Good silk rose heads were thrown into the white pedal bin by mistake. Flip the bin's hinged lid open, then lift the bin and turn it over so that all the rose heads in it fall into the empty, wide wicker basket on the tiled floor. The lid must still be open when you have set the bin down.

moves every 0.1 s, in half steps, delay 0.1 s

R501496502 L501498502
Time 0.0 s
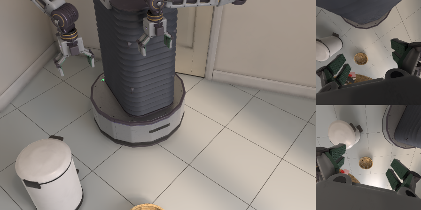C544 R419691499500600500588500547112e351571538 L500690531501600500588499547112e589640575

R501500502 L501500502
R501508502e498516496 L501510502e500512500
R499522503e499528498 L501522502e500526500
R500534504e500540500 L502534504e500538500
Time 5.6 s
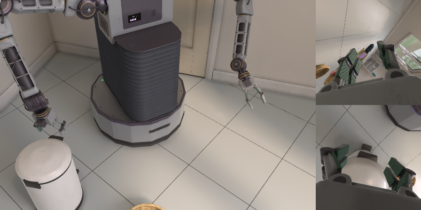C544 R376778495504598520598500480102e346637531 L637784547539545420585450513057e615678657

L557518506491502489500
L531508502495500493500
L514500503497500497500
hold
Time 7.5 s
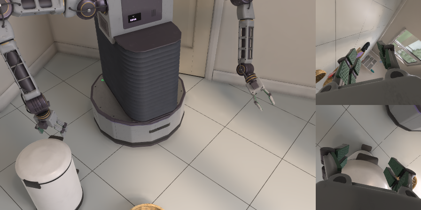C544 R376784496504598520598500480102e345643530 L648787548540537416582444515057e615683653

R504560514
R503546512
R501530508
R500514504
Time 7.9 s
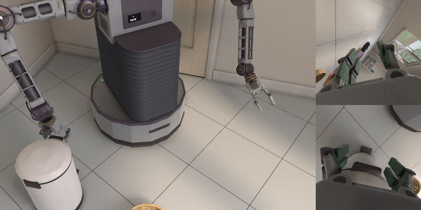C544 R377797499504598521598500481102e344654530 L648787548540537416582444515057e615683653

hold
hold
R498496501500500500465
hold
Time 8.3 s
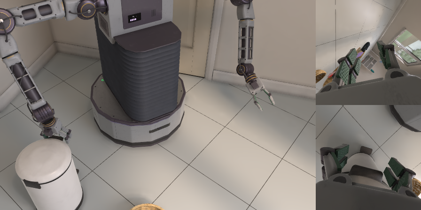C544 R377799500504598520598500481102e344656530 L648787548540537416582444515057e615683653

hold
hold
R498498501
hold
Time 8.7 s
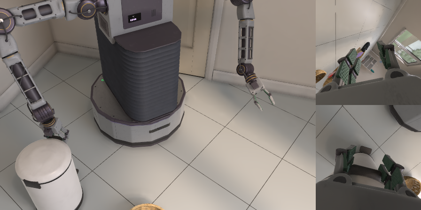C544 R377798500504598520598499481073e344656530 L648787548540537416582444515057e615683653

hold
hold
R497480499498500501490
R497460497496500502500
R496434491493500503500
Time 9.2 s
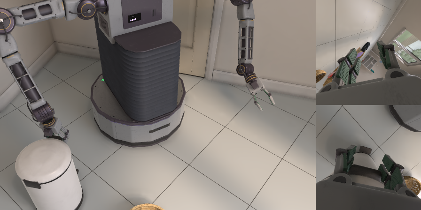C544 R377797500505598520598499481073e344655530 L648787548540537416582444515057e615683653

R495414483491500504500
R493400473488500503500
R491396465488500503500
R490398456488500503500
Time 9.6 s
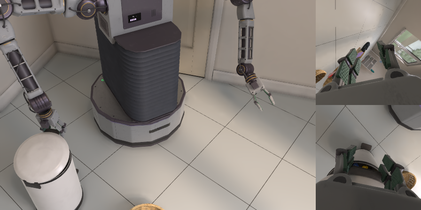C544 R377782497503599514598499481073e346638531 L648787548540537416582444515057e615683653

R489402448488500503500
R487408440488500503500
R485412435489500505500
R484420426486500504500
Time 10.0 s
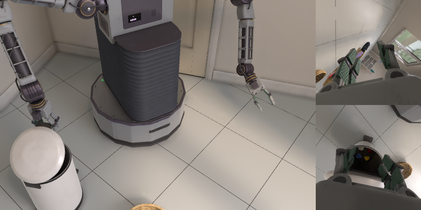C544 R375762487502600506598499481073e348623537 L648787548540537416582444515057e615683653

R483428420486500504513
R482436412486500504500e503494501
R482446408486500504500
R480456404486500504500
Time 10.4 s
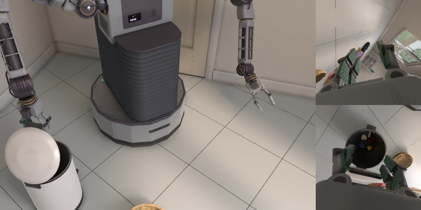C544 R371748471500600498598500481086e349619540 L648787548540537416582444515057e615683653

R482464403487500501500
R483472405487500501500
R484478411488500503500
R484486422490500502500
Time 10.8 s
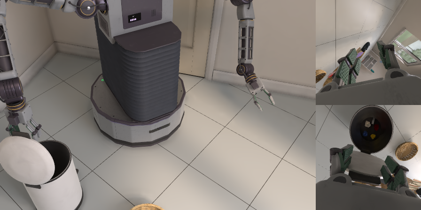C544 R367740451498599489598500481086e347625537 L648787548540537416582444515057e615683653

R486490432490500502500
R489494450492500501500e500530480
R495492467494500501500
R499484492
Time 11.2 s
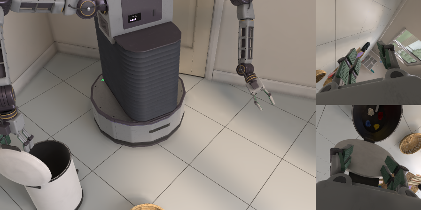C544 R365739436497599484598500481086e347633532 L648787548540537416582444515057e615683653

R506478513
R516482528498496501500
R526500539498494501500
R538532549498492501500
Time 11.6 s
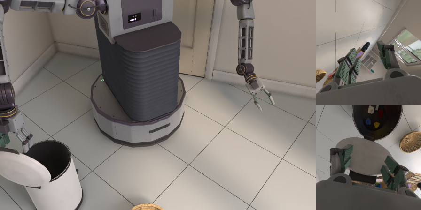C544 R366736437497598482598500482086e347630533 L648787548540537416582444515057e615683653

R548560551500490500492
R554580555500486500500
R554584555499486498485
R555584557499486498500
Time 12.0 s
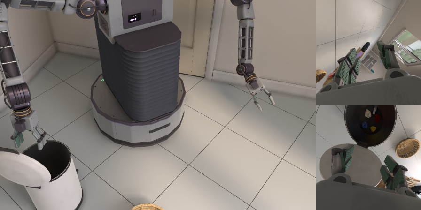C544 R375747447498598481599500489078e348629533 L648787548540537416582444515057e615683653

R554582555497488499492
R554584555498488501500
R553584553498488501496
R553580551497486499500
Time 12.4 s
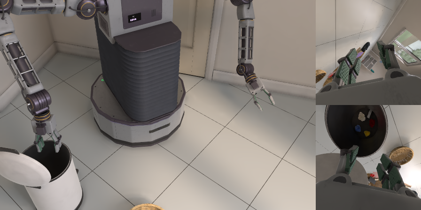C544 R386765458499598480600500499063e347638529 L648787548540537416582444515057e615683653

R549574549497488499500
R539558540500490500500
R527540528500494500500
R513518514
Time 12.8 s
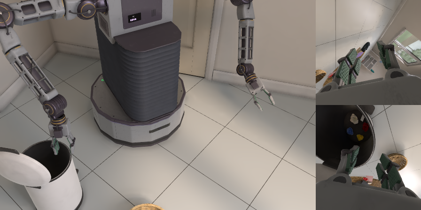C544 R396781468501598479600500507059e345652528 L648787548540537416582444515057e615683653

hold
hold
R499510498
R500528496
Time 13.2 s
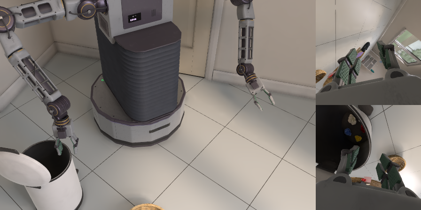C544 R398784470502598479600500508059e345655528 L648787548540537416582444515057e615683653

R502548495
R501558493
R501566491
R502566490
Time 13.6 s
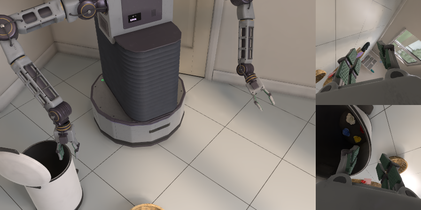C544 R398793468502598480600500508059e344667529 L648787548540537416582444515057e615683653

R502566490
R501564491
R501552493
R502534495
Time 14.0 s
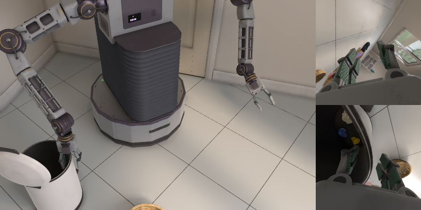C544 R399808466502598480600500508059e346683531 L648787548540537416582444515057e615683653

R500514496
R500504500
hold
R501498502500500500460
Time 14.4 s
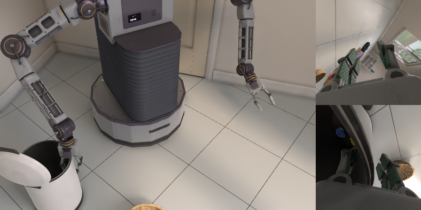C544 R399813465502598479600500508059e348689532 L648787548540537416582444515057e615683653

R500496500500500500460
R500496500500500500460
R498496501498500501460
R500498500498500501473
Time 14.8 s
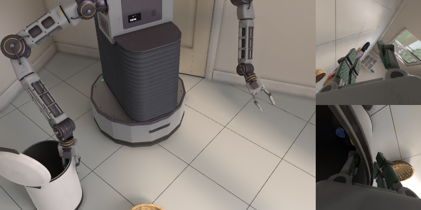C544 R399813465502598480600500508027e348689532 L648787548540537416582444515057e615683653

R501498502499500498500
hold
hold
R501486502500500500500
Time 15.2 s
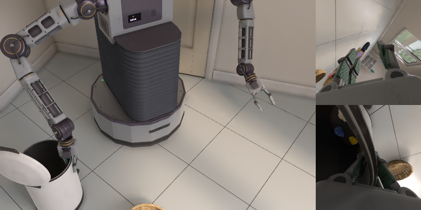C544 R399813465504598479600498509009e348688532 L648787548540537416582444515057e615683653

R505474502499500494500
R511452500502502484500
R518428497502502475500
R525412498501500471500
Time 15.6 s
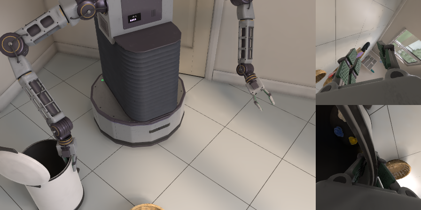C544 R399811466508598480599494509009e346684532 L648787548540537416582444514057e615683653

R523396499500498474500
R526390500500498480500
R529386503502498484500
R540384507502494490500
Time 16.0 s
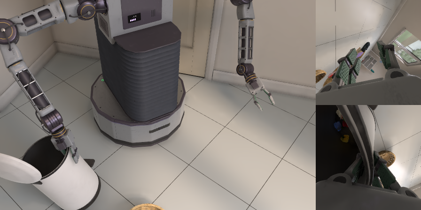C544 R404795467530594482595471509012e344666529 L648786548540537416582444515057e615683653

R546378506500492496500
R554378509501490497500
R558384512502490499500
R570406511501490497500
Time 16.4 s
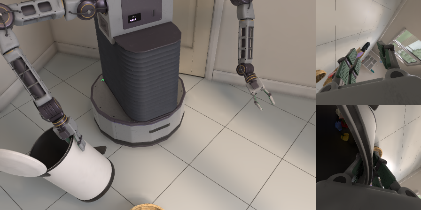C544 R415776470541590487591460511011e345650528 L648787548540537416582444515057e615683653

R576394509500490496500
R580394514502490490500
R582392513502490490500e503472503
R585406511502492490500e503492497
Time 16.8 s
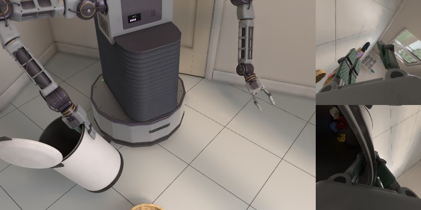C544 R429759473547588494588454516009e345644529 L648787548540537416582444514057e615683653

R585412511501494491500
R584418512499494492500
R582424513499492494500
R579434512499494494500 L496498500
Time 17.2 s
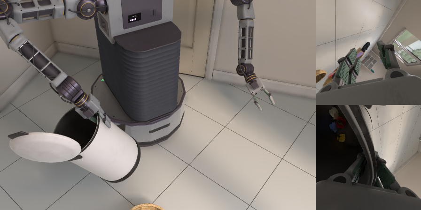C544 R447745475553585499583448519009e346647528 L648787548540537416582444514057e615683653

R573442512499496494500e499606498 L488500492499500498500
R569446508499496494500e510614493 L481502486497500499500
R569448508499494494500e529624487 L474506481495500498500
R576448511e545624478 L461510471494500496500
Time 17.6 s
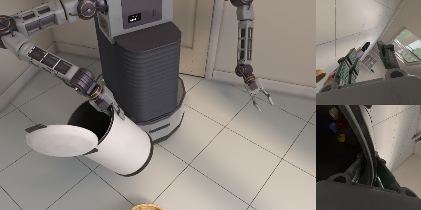C544 R462737478554584502582447522009e346668527 L646787547540536416581444515057e615684652

R583444516498496496500e559610470 L448514459494500496500e496530460
R588442517e568588462 L435516450492500497500e492538451
R592440517499494494500e580574457 L424518439489500496500e486550443
R597438519500494496500e594566451 L412524433489500494500e478560438
